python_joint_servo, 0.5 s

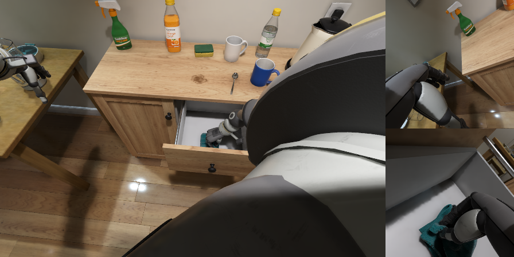R joints 24 55 -64 64 127 -29 -99, 391 -367 614, -3 -5 -100, 52 85 -5, 0, tips 13 29 106, 20 41 105, 2 42 107, -11 38 102, -24 40 92. L joints 62 16 -42 88 31 -82 25, 677 40 1020, 4 -1 -100, -95 31 -4, 81, tips 13 10 103, 18 -89 104, 3 -89 105, -11 -90 102, -24 -88 86. Torso joints 263. Camera 149 -45 1351, 43 -35 -83, -63 -77 0
right.servo_j([0.426, 0.957, -1.113, 1.118, 2.213, -0.509, -1.732])
right.gripper.move(0.000)
right.move_thumb(0.013, 0.029, 0.106)
right.move_index(0.020, 0.041, 0.105)
right.move_middle(0.002, 0.042, 0.107)
right.move_ring(-0.011, 0.038, 0.102)
right.move_little(-0.024, 0.040, 0.092)
left.servo_j([1.090, 0.285, -0.739, 1.530, 0.549, -1.433, 0.431])
left.gripper.move(0.081)
left.move_thumb(0.013, 0.010, 0.103)
left.move_index(0.018, -0.089, 0.104)
left.move_middle(0.003, -0.089, 0.105)
left.move_ring(-0.011, -0.090, 0.102)
left.move_little(-0.024, -0.088, 0.086)
torso.move(0.263)

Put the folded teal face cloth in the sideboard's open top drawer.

right.servo_j([0.479, 0.980, -1.206, 1.137, 2.198, -0.476, -1.674])
right.move_thumb(0.014, 0.050, 0.098)
right.move_index(0.017, 0.031, 0.101)
right.move_middle(0.004, 0.034, 0.103)
right.move_little(-0.023, 0.041, 0.092)
left.servo_j([1.089, 0.285, -0.739, 1.529, 0.549, -1.433, 0.431])
